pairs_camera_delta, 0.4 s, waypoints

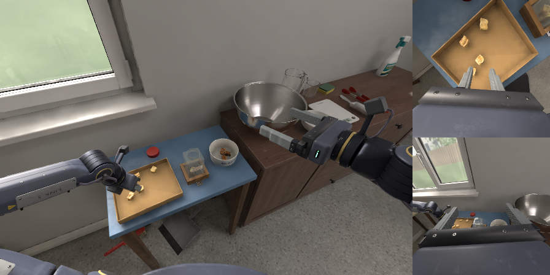R 174 -37 433, -64 -42 64, 76 -40 51, 110. L -273 184 699, 10 48 87, 95 22 -22, 37. Base. Camera 707, 0 -71 -71

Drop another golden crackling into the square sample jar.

R: position x=+0 y=+0 z=+0 rotation rx=+0.0 ry=+0.0 rz=+0.0 | L: position x=-31 y=+30 z=+12 rotation rx=-0.7 ry=-0.1 rz=+0.5 | base forward=+0 left=+0 turn_left=+0.0
